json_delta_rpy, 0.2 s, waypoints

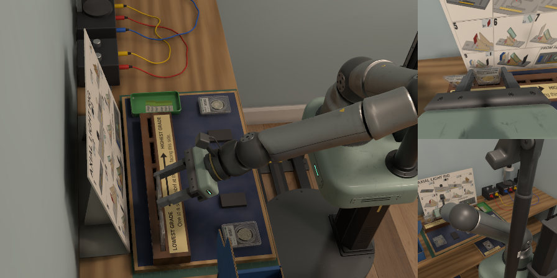R 555 240 941, 86 0 -50, 0 -100 0, 62. Camera 642 1015 2043, -15 -63 -76, -99 14 7

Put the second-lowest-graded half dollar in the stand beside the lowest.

{"arm": {"position": {"x": 0.5, "y": 0.2, "z": -2.0}, "grip": 0.47}}
